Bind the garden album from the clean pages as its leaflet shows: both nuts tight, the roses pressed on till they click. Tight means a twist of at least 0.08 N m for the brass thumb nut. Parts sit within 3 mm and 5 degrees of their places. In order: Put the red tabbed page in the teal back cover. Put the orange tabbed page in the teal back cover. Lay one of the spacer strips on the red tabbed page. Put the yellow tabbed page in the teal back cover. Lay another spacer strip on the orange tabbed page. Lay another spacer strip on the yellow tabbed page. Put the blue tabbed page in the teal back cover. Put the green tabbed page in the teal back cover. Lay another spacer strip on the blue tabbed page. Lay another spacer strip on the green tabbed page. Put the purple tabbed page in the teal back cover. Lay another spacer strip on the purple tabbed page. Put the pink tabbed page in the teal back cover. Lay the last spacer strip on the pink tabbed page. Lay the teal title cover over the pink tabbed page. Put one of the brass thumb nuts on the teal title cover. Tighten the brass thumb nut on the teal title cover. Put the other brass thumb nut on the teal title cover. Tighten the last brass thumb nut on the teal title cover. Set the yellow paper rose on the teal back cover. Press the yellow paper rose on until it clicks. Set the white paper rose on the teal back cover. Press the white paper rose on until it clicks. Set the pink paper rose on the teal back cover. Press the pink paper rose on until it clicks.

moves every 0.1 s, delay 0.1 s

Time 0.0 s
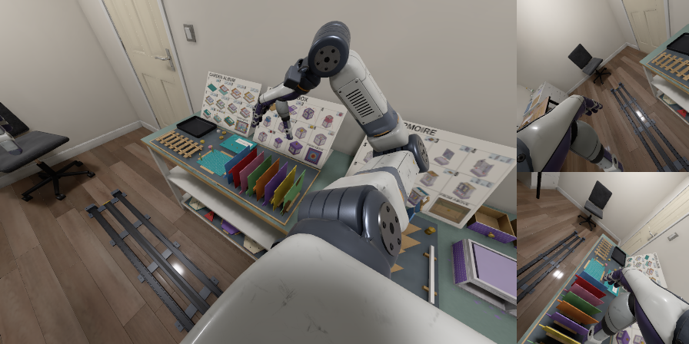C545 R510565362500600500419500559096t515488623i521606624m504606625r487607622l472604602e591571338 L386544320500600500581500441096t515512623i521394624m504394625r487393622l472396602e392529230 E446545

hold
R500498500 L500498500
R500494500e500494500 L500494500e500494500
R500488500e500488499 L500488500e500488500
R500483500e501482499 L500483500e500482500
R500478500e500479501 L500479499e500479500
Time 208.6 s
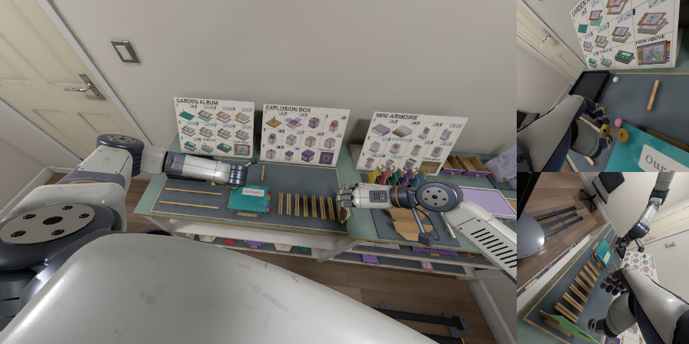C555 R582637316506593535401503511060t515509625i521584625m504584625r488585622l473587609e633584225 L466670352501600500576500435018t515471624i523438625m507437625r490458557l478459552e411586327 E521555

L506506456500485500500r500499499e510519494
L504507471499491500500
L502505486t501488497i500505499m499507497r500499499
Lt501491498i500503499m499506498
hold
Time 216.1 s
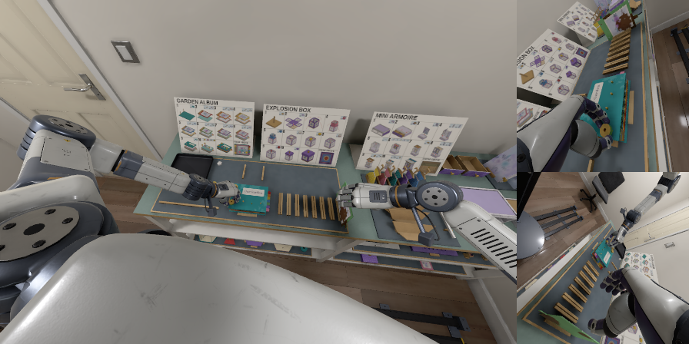C555 R582637316506593535401503511060t515509625i521584625m504584625r488585622l473587609e633584225 L470676336499600500408500460018t515471624i524438625m506437625r490458557l478459552e393567321 E521555

L500500501499508500500t500501500i500498500m500499500l500501501
L501501499499478500500t500502500i500496500m500496500e486513486
L501501499500455500500t499504500i500495500m500495500
L499500500500444500500e479533471
L498499501500441500500
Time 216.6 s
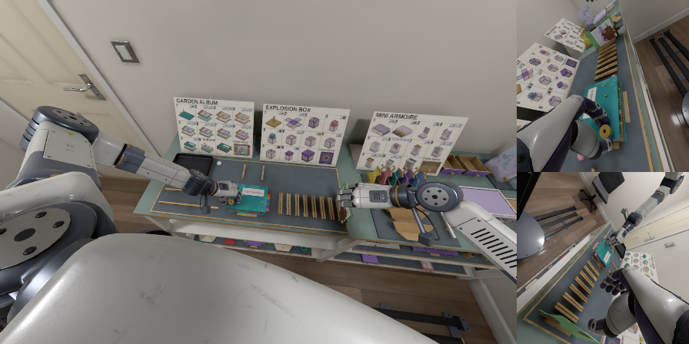C555 R582637316506593535401502511060t515509625i521584625m504584625r488585622l473587609e633584225 L471676336500600500409500459026t515475624i524434625m506434625r490458556l478460552e393567321 E521555

L501499501501441500500i500499500m500498500r500500503l501501502
L501500500501441500500i500499500r500501504l501501504e519533503
L501500500501441500500r500503504l500501503
L500499500501441500500r500501505l500500502
L499500499500441500500r500500504l500500502e535536506
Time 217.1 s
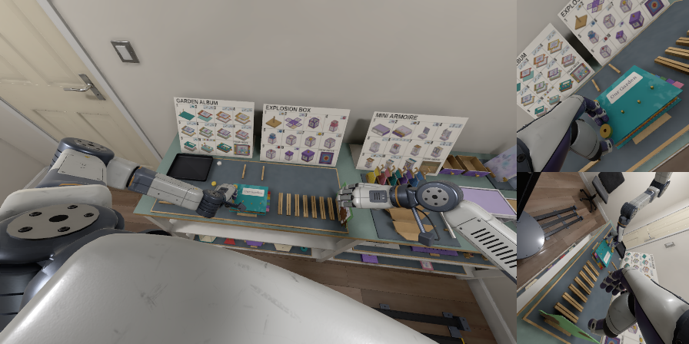C555 R582637316506593535401503511060t515509625i521584625m504584625r488585622l473587609e633584225 L470676337501600500489500401030t515476624i524431625m506431625r490460560l478461555e396583318 E521555

L500500499500441501500t500495500i500505500m500505500r500499504l501500504
L501500500500440501500e537532502
L501500499499444501500t500495500i500505500m500505500
L500500499500465501500t501499500i499500500m500501500
Lt501495499i499502499m500502499
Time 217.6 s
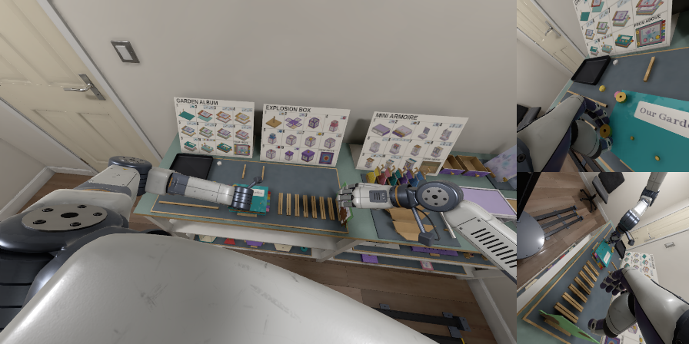C555 R582637316506593535401503511060t515509625i521584625m504584625r488585622l473587609e633584225 L470676337501600500579499439022t514472625i524436625m506435625r491460566l479461559e413600319 E521555

L499500499500499501500t502489497i499505499m500505498r500500497l500500497
L500500500500506500500t501486496i499507498m500506497
L500500500500524500500l501500497
L500500500500544500500t501486496i499508498m499507498r499500497l501499498e478477504
L500500500500555500500t501486496l501499498
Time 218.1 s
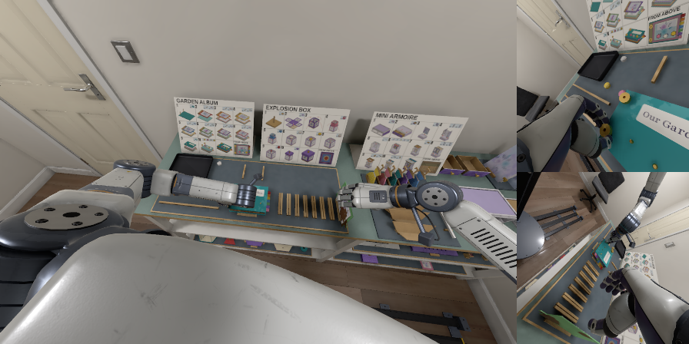C555 R582637316506593535401502511060t515509625i521584625m504584625r488585622l473587609e633584225 L470676336500600500577500437019t515470624i523437625m507436624r491460563l479461557e413600318 E521555

L500500500500558500500t501484496i499508498m500507498r500500497l500500498
L500500500500558500500t501484495r500499497l500500498e465465497
L500500501500557500500l500500498
L500500501500557499500t500484495r500499497l500499498
L500500501500558499500e477465495
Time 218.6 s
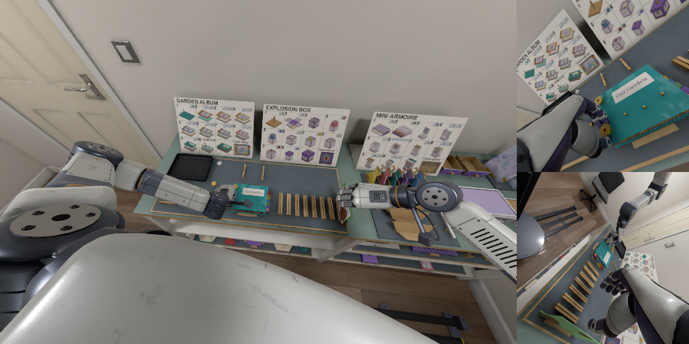C555 R582637316506593535401502511060t515509625i521584625m504584625r488585622l473587609e633584225 L471676336499600500488500401018t515471624i524438625m506437625r490459559l479460553e397584318 E521555

L500500500500558499500
L500500500499558500500r499499499l500499499
L501500500499557500500
L501500501499553499500
L501499502499535499500
